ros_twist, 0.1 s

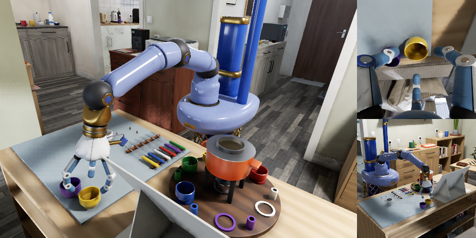R 748 65 85, 21 -3 -98, 63 77 11, 74, tips 0 -45 146, 39 22 146, -39 23 146. Base. Camera 996 542 531, -72 -54 -44, -62 79 6

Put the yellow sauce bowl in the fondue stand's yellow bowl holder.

twist: {linear: {x: 0.003, y: -0.001, z: 0.000}, angular: {x: 0.00, y: 0.00, z: 0.00}}
gripper: {position: 0.075}
thumb: {thumb_x: 0.000, thumb_y: 0.000, thumb_z: 0.000}
index: {index_x: 0.000, index_y: 0.000, index_z: 0.000}
middle: {middle_x: 0.000, middle_y: 0.000, middle_z: 0.000}
cmd_vel: {linear: {x: 0.000, y: 0.000}, angular: {z: 0.00}}
